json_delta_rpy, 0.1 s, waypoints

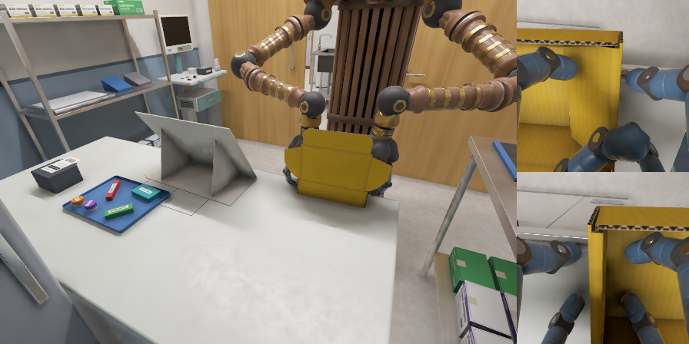R 651 -89 22, 0 -4 -100, 66 75 -3, 66, tips 0 -43 179, 43 0 179, 0 43 179, -43 0 179. L 640 117 52, -1 -10 -100, -75 66 -6, 0, tips 0 45 178, 53 7 178, 0 26 113, -45 0 179. Base. Camera 1441 142 549, -76 -40 -52, -45 89 -4

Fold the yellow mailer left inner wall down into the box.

{"right": {"position": {"x": -1.0, "y": -1.0, "z": -18.7}, "rotation": {"roll": -1.7, "pitch": 0.0, "yaw": -0.1}, "grip": 0.45, "thumb": {"thumb_x": 0.0, "thumb_y": 0.1, "thumb_z": 0.0}, "index": {"index_x": 3.0, "index_y": 5.8, "index_z": 2.7}, "middle": {"middle_x": 3.8, "middle_y": 20.8, "middle_z": 4.7}, "ring": {"ring_x": 0.1, "ring_y": 0.0, "ring_z": 0.1}}, "left": {"position": {"x": 1.7, "y": 13.2, "z": -11.3}, "rotation": {"roll": 14.2, "pitch": 0.4, "yaw": -0.5}, "thumb": {"thumb_x": 0.0, "thumb_y": 0.1, "thumb_z": 0.0}, "index": {"index_x": -4.9, "index_y": -13.4, "index_z": 2.5}, "middle": {"middle_x": 0.0, "middle_y": -0.6, "middle_z": 0.5}}, "base": {"forward": 0.1, "left": 0.1, "turn_left": 0.0}}
